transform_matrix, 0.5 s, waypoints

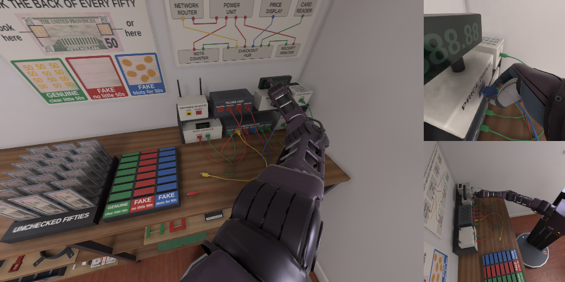R 244 -818 219, 43 -40 -81, -67 -74 0, 6, tips 12 27 104, 13 53 105, 6 38 52, -9 37 47, -18 35 42. Base. Head -52 45. Camera 98 -67 623, 44 -56 -71, -79 -61 0
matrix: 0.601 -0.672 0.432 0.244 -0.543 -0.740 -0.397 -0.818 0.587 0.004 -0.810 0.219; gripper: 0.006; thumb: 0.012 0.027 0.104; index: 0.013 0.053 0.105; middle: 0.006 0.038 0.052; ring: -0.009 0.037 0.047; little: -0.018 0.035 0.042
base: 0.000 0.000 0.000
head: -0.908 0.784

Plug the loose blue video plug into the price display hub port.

matrix: 0.602 -0.670 0.435 0.255 -0.540 -0.742 -0.396 -0.821 0.588 0.004 -0.809 0.216; gripper: 0.000; thumb: 0.018 0.057 0.088; index: 0.020 0.022 0.088; middle: 0.006 0.038 0.053; ring: -0.009 0.036 0.047; little: -0.018 0.035 0.043
base: 0.000 0.000 -0.001
head: -0.906 0.784
